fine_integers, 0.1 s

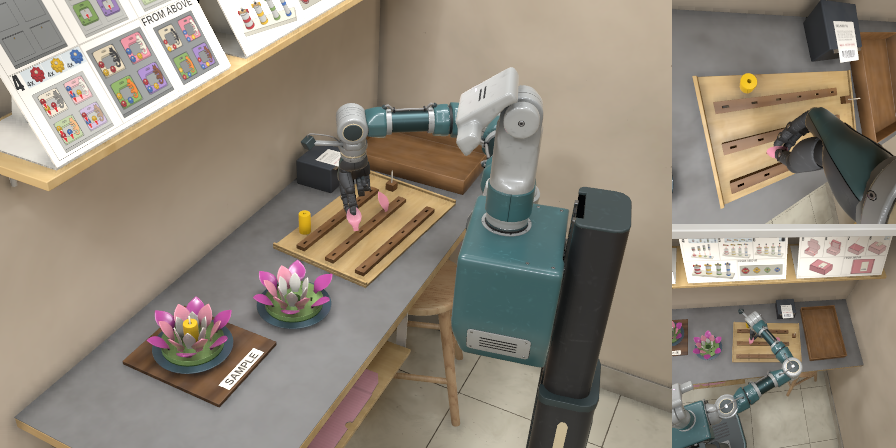R 431 -403 105, -29 42 -86, 36 -79 -50, 0, tips 15 41 124, 24 54 125, 6 53 125, -10 42 56, -22 41 51. Base. Camera -10 1113 1125, 25 -79 -56, -95 -30 0
43127,-40327,10529,-25663,-5934,2688,0,1511,4123,12384,2357,5351,12520,625,5319,12510,-994,4217,5616,-2171,4139,5085,0,0,0

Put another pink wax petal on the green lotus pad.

44183,-36074,10574,-25797,-3585,2335,0,1633,5823,11686,2144,4419,12150,554,4481,12107,-1043,4167,5678,-2134,4140,5080,-7,-5,0
